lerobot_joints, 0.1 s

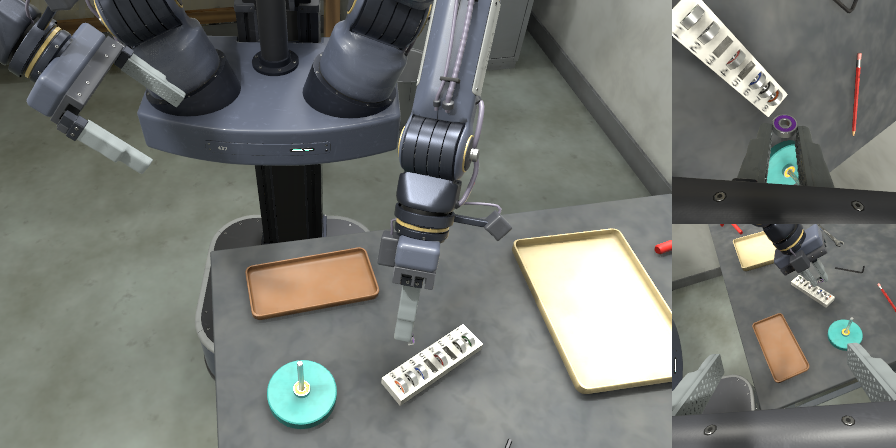R joints -15 13 -14 103 37 64 79, 436 -84 305, 9 76 -64, 99 -11 0, 110. L joints -2 34 -7 106 -35 10 -76, 564 208 100, 51 -12 -85, 83 -17 53, 21. Torso joints 509. Camera 974 124 730, -68 0 -74, -1 100 1
{"right_j1.pos": -14.7, "right_j2.pos": 12.8, "right_j3.pos": -14.4, "right_j4.pos": 103.2, "right_j5.pos": 37.5, "right_j6.pos": 63.6, "right_j7.pos": 79.5, "right_grip.pos": 100, "left_j1.pos": -2.3, "left_j2.pos": 34.2, "left_j3.pos": -6.8, "left_j4.pos": 106.3, "left_j5.pos": -35.3, "left_j6.pos": 9.5, "left_j7.pos": -75.9, "left_grip.pos": 19, "t1.pos": 509.0}

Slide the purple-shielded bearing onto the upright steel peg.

{"right_j1.pos": -14.7, "right_j2.pos": 12.8, "right_j3.pos": -14.4, "right_j4.pos": 103.2, "right_j5.pos": 37.5, "right_j6.pos": 63.6, "right_j7.pos": 79.4, "right_grip.pos": 100, "left_j1.pos": -11.0, "left_j2.pos": 34.7, "left_j3.pos": -16.4, "left_j4.pos": 109.7, "left_j5.pos": -40.7, "left_j6.pos": 1.7, "left_j7.pos": -75.9, "left_grip.pos": 0, "t1.pos": 509.0}
